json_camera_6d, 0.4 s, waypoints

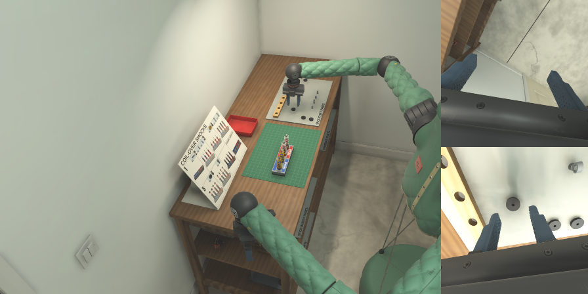R 411 -245 2177, 13 73 67, 93 15 -34, 44. L 100 335 1349, 13 73 67, -3 68 -73, 110. Base. Camera 1395, -12 -73 -67
{"right": {"position": [0.411, -0.245, 2.177], "rotation": [0.347, -0.664, 0.663, 0.929, 0.147, -0.339], "gripper": 0.044}, "left": {"position": [0.100, 0.335, 1.349], "rotation": [0.992, -0.074, -0.105, -0.027, 0.679, -0.734], "gripper": 0.110}, "base": [0.000, 0.000, 0.000]}

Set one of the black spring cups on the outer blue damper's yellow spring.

{"right": {"position": [0.413, -0.242, 2.187], "rotation": [0.345, -0.667, 0.660, 0.930, 0.150, -0.335], "gripper": 0.044}, "left": {"position": [0.100, 0.335, 1.348], "rotation": [0.992, -0.074, -0.104, -0.026, 0.680, -0.733], "gripper": 0.110}, "base": [0.000, 0.000, 0.000]}
